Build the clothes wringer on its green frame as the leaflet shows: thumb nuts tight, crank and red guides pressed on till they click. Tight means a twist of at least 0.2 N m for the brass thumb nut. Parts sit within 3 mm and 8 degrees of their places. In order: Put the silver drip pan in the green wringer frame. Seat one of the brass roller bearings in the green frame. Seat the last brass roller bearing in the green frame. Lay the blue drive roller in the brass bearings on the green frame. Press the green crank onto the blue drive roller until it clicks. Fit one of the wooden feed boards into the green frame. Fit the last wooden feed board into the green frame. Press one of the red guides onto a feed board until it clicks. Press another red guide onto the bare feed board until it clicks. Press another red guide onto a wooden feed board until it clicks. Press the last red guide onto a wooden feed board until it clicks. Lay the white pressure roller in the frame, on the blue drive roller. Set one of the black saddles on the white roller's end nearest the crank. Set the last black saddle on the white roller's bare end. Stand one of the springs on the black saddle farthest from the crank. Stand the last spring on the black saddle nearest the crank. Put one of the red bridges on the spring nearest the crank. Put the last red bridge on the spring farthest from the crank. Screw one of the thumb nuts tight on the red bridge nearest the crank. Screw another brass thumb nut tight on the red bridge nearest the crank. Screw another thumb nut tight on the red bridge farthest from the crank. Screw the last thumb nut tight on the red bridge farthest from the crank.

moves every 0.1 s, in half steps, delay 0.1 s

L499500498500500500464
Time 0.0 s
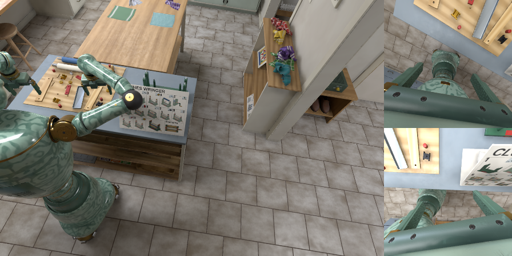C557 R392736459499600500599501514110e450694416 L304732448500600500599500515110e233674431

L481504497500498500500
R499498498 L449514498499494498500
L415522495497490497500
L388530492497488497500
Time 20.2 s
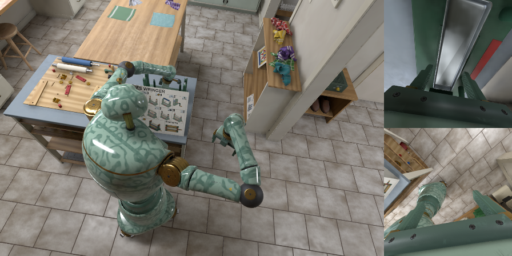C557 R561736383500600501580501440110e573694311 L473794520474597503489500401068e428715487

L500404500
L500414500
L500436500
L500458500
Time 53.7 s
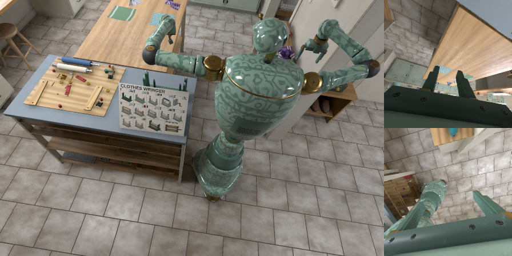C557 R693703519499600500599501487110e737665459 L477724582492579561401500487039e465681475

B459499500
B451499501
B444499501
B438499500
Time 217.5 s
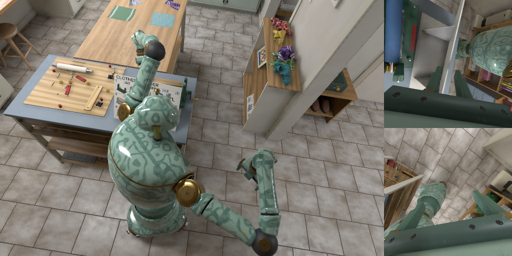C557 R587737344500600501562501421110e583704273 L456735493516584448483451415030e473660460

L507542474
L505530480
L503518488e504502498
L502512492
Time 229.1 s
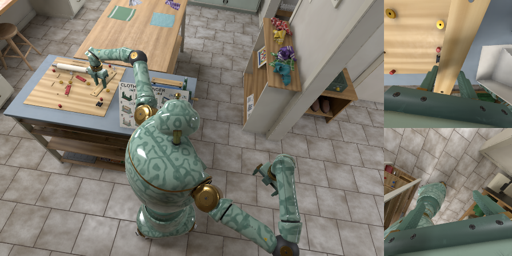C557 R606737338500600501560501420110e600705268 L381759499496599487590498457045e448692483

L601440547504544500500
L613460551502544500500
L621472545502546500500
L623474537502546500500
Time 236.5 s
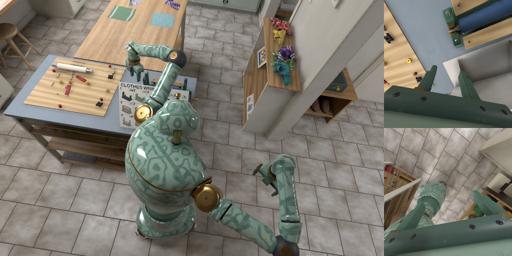C557 R606737338500600501560501420110e600705268 L431749506492600501576507435050e499676469

L380548489502460496500
L380550489502464496500
L380548491502468496500
L378544491502474496500
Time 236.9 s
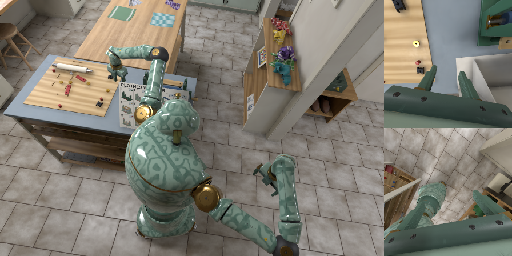C557 R606737338500600501560501420110e600705268 L406759504496600500591503459050e476682480

L376540491502478496500e374536509
L382548491500482496500e376544499
L392566493500486498500
L414576496502488500500
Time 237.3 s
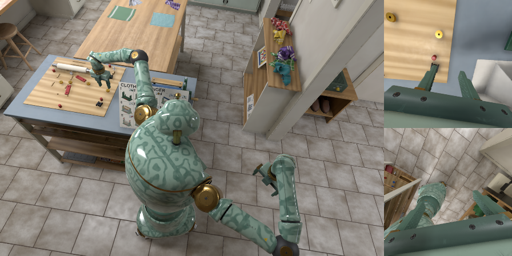C557 R606737338500600501560501420110e600705268 L378771502500600499597499475050e444694482

L446578497
L472566497502496502500
L488548500
L496528502
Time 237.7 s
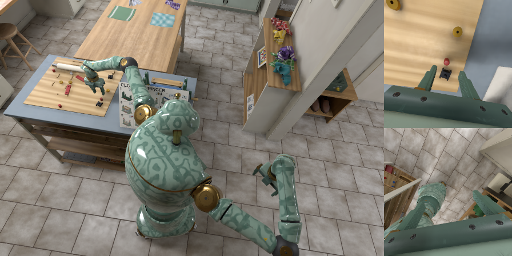C557 R606737338500600501560501420110e600705268 L371783501501600499598499479050e435702481

hold
hold
L500500500
hold
L498506500500500500486
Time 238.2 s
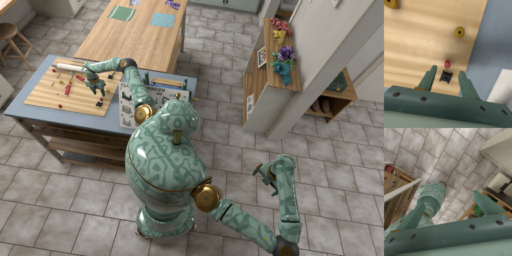C557 R606737338500600501560501420110e600705268 L370786501500600500598500479050e434704481

L498518500
L498532498
L498544500
L500544500
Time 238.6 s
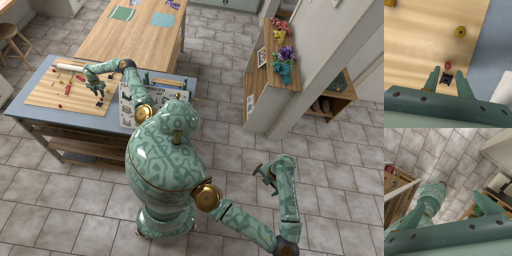C557 R606737338500600501560501420110e600705268 L370790501500600500598500479036e432706481

L500536500
L500524500
L500516500
L500508500
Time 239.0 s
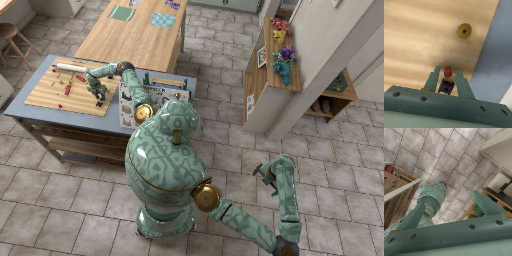C557 R606737338500600501560501420110e600705268 L370798501500600500598500479036e430709480

hold
hold
hold
L500500498500500500464
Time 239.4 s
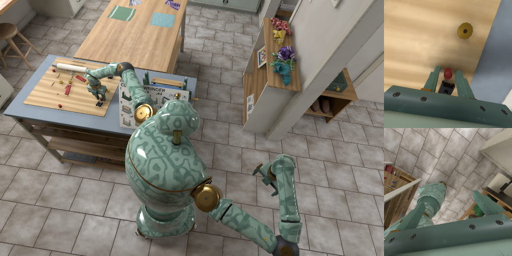C557 R606737338500600501560501420110e600705268 L370799501500600500598500479036e430710480

hold
hold
hold
L500482500
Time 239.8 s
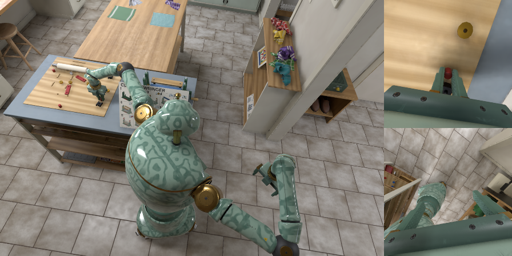C557 R606737338500600501560501420110e600705268 L370799501500600500598500479017e430710480

L500452500
L506418502500496500500
L516392504500490500500e540446509
L532382507500488500500e552434507
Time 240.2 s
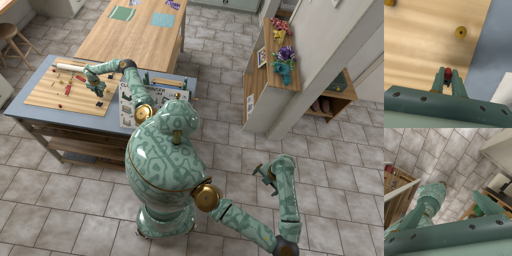C557 R606737338500600501560501420110e600705268 L371787502499600500598501481017e433706481

L550386509500488498500
L570398514498488498500
L588410518498486498500
L601424521498486500500
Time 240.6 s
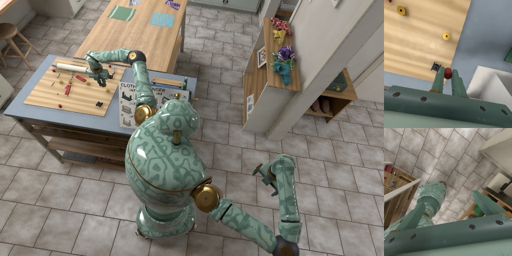C557 R606737338500600501560501420110e600705268 L383764504500600500599501490017e447692482

L609438523498488500500
L615450525498488498500
L619460525500488498500e595464478
L621468525500488498500e593468472
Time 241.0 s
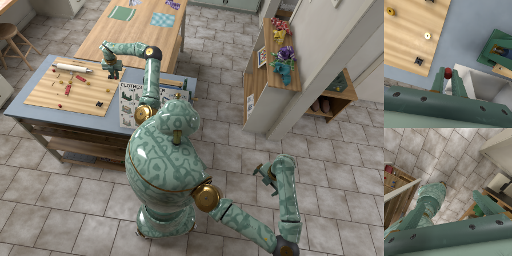C557 R606737338500600501560501420110e600705268 L409750510499600501600501501017e473680480

L623476525498488498500
L625482527498488498500
L625486529500486498500
L625490527500486498500
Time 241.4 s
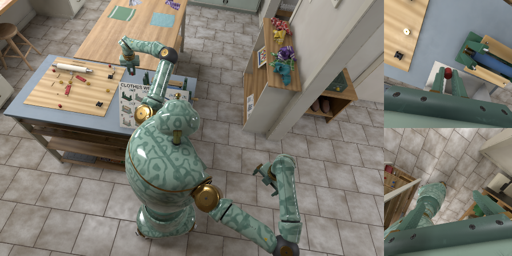C557 R606737338500600501560501420110e600705268 L435746515499600501599501510017e493677473

L625494525498488498500
L625498527498488498500
L625502527500488498500e555502463
L625508527500488500500e549506467
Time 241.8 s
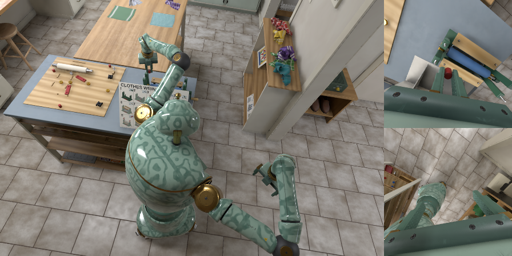C557 R606737338500600501560501420110e600705268 L462745521500600500598500519017e507678465

L625512527500488500500
L623520527500488498500
L621530529502488498500
L615546527502488498500
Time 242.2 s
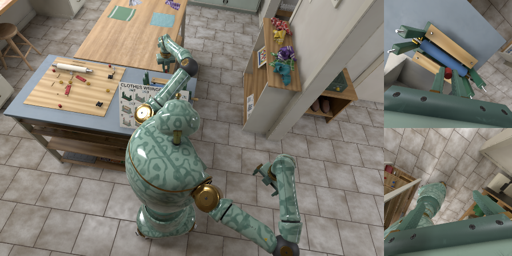C557 R606737338500600501560501420110e600705268 L488750526500600500596500528017e516683461

L605564523500486498500
L582576518500488500500
L548578511502490500500e516546508
L522568505502494498500
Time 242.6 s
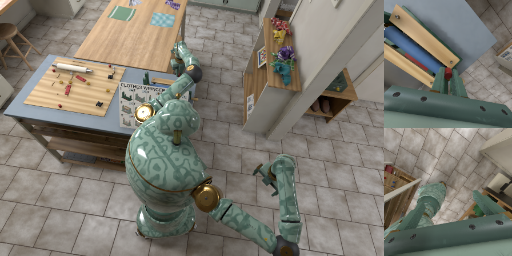C557 R606738338500600501560501420110e600705268 L505762530499600500594501535017e520691461

L508548502
L502530500500498500500
hold
L498502498500500500500
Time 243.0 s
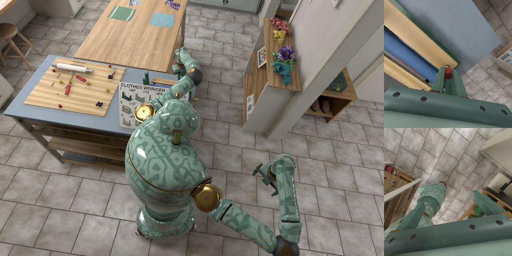C557 R606737338500600501560501420110e600704268 L507772530500600500593500538017e521697462

hold
hold
L498508500
L498516498
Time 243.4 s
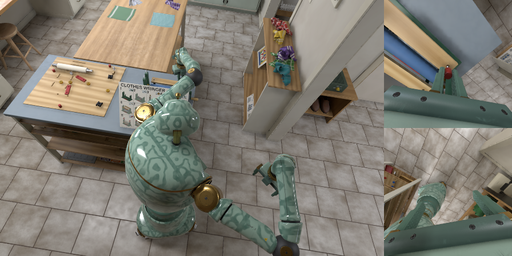C557 R606737338500600501560501420110e600704268 L507772530500600500593500537017e522697462

L498516498
L498510498
hold
hold
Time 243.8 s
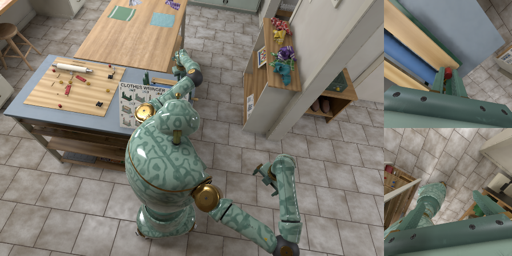C557 R606737338500600501560501420110e600704268 L506775530500600500593500537017e522699462

hold
L500500500
L500502500498502498500
L500504500
L500506500
L500508500
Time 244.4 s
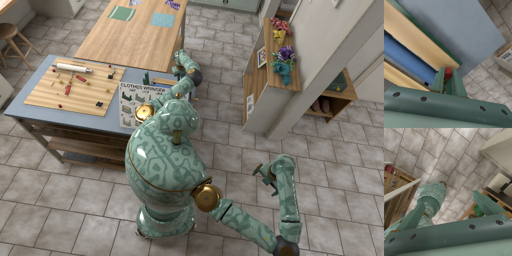C557 R606737338500600501560501420110e600704268 L507775530501600499593499537017e521699463

L500510500
L500510498
L500510500
L500508500
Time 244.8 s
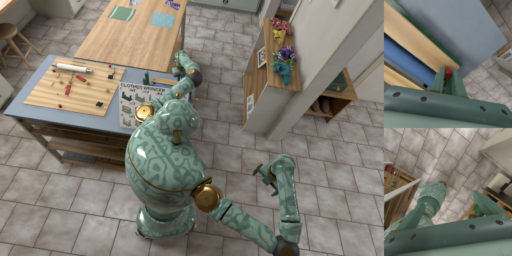C557 R606737338500600501560501420110e600704268 L507778530501600499593499537017e521700463

L498508500
L498512500
L498516500
L498518500
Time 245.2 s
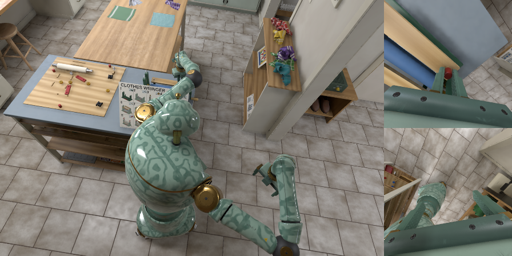C557 R606737338500600501560501420110e600704268 L507778530501600500593499537017e521701463

L500502502500500500500
hold
hold
hold
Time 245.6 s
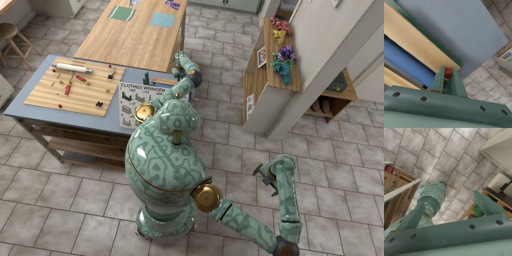C557 R606738338500600501560501420110e600704268 L507778530501600499593499536017e522701463

hold
L500498502
L500496502
hold
hold
hold
L500500500500500500500
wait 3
L500500500500500500511
hold
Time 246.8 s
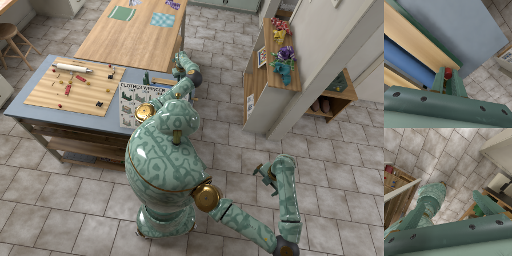C557 R606737338500600501560501420110e600704268 L507778530501600499593499537017e522701463

hold
hold
L498488500
L498462502
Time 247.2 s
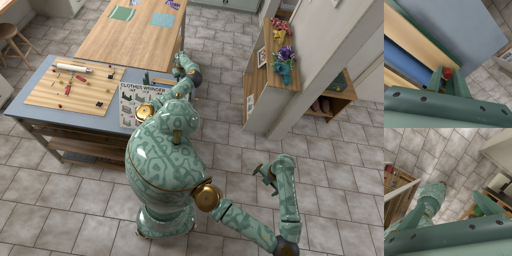C557 R606737338500600501560501420110e600704268 L507778530501600499593499537028e522701463

L488444510500504500500
L461440525502514500500
L435452538500522500500
L417474548500524500500
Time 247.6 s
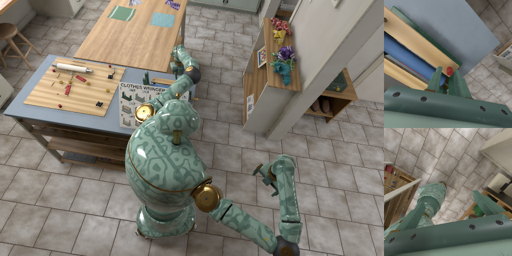C557 R606738338500600501560501420110e600704268 L502767533501600500595499530028e519696464

L411492550500524500500
L407498546500526500500
L403498539500526500500e427506546
L399498531502524500500e427504542
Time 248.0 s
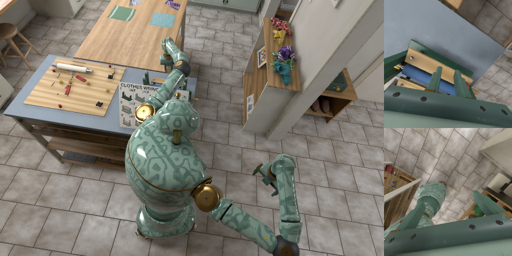C557 R606737338500600501560501420110e600704268 L483765544501600499599499512028e506697475

L399498523502524500500
L398498515502524500500
L396500505502524500500
L396500495502524500500
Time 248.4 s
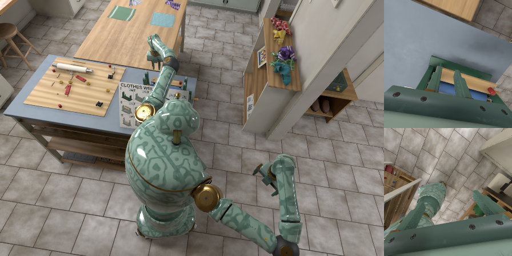C557 R606737338500600501560501420110e600704268 L458765548501600500600499492028e487698484

L398498487500524500500
L399500479500524502500
L403508473500524502500e456500507
L409528472500524500500e454510509
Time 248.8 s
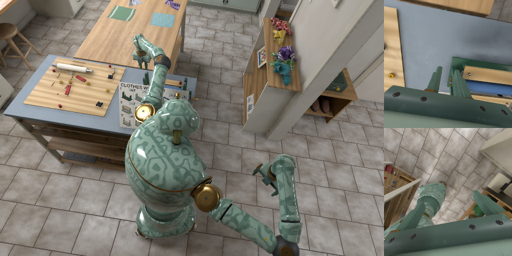C557 R606737338500600501560501420110e600704268 L439765545500600500597500476028e479699486

L425546476500522500500e460522509
L450556485502520502500
L474552493502516502500
L490538498500510502500
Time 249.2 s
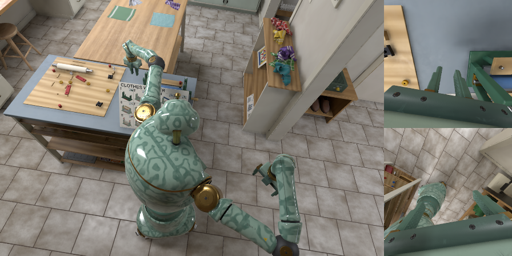C557 R606737338500600501560501420110e600705268 L425776541500600500592500460028e470704488

L496524498500506500500
L498512498
hold
hold
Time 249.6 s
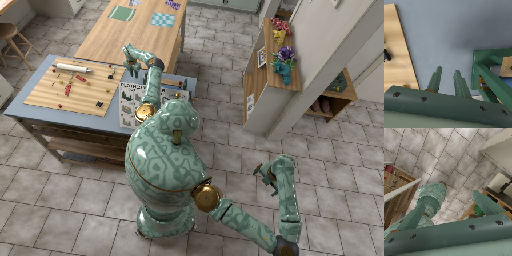C557 R606737338500600501560501420110e600704268 L424780541500600500590500457028e470707488

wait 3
B498502500
B495505500
B493507500
B490510500
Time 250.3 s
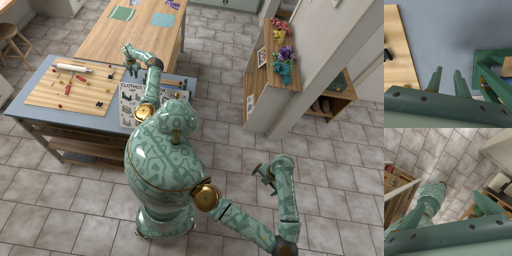C557 R604737338500600501560501420110e598704268 L422780541500600500590500457028e467707489

B488513500
B485515500
B482517500
B480520500
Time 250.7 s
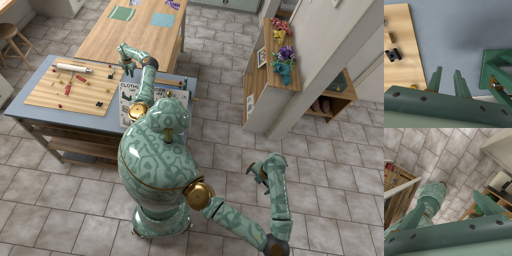C557 R596738340500600501560501420110e592704269 L415780543500600500590500457028e461707489

B478522500
B476524500
B473527500
B471529500
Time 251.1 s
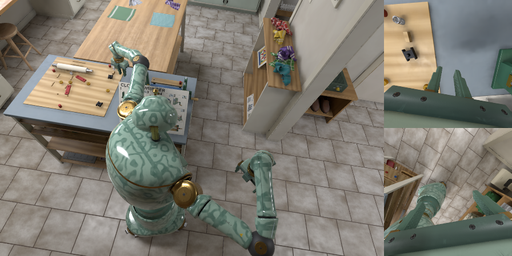C557 R583738341500600501560501420110e579704271 L401780545500600500590500457028e449707491

B470530500
B469532500
B467533500
B465534500
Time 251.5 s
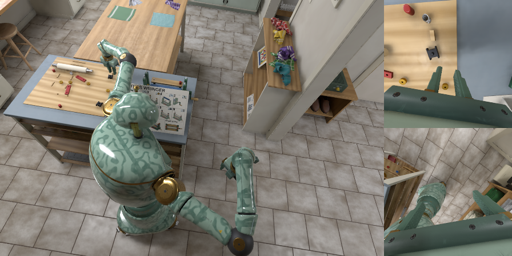C557 R565738344500600501560501420110e561704274 L383780547500600500590500457028e431707494

B464535500
B464537500
B463537500
B463537500
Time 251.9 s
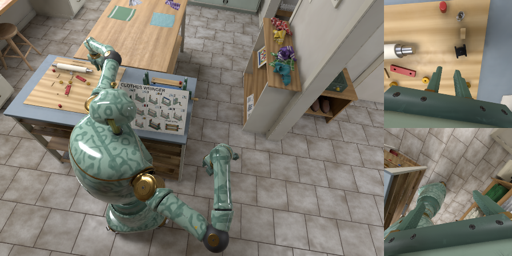C557 R540737348500600501560501420110e535704277 L359780551500600500590500457028e404707498

B463538500
B462538500
B462538500
B463537500
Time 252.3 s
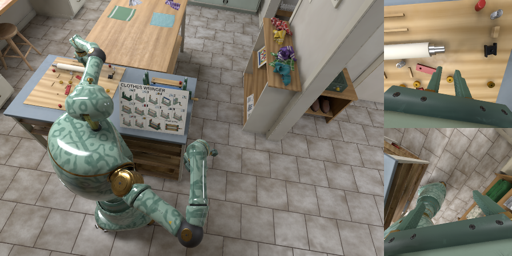C557 R518737351500600501560501420110e512704281 L336780554500600500590500457028e382707501

B463537500
B463537500
B465535500
B466534500
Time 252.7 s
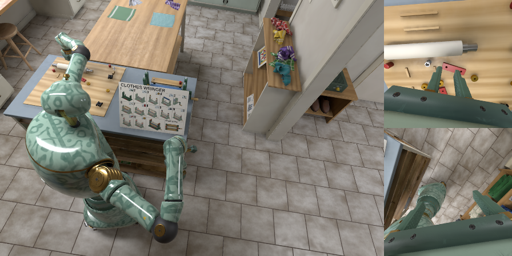C557 R499737354500600501560501420110e496704283 L317780557500600500590500457028e365707504

B467533500
B468532500
B470530500
B472528500
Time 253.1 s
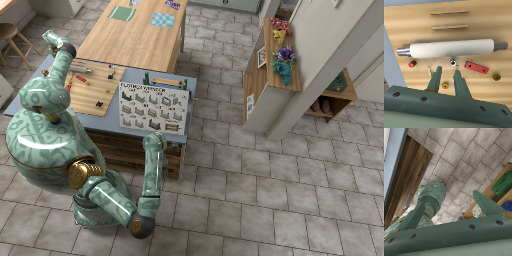C557 R477737357500600501560501420110e471704287 L296780560501600500590500457028e341707507

B474526500
B476524500
B478522500
B480520500
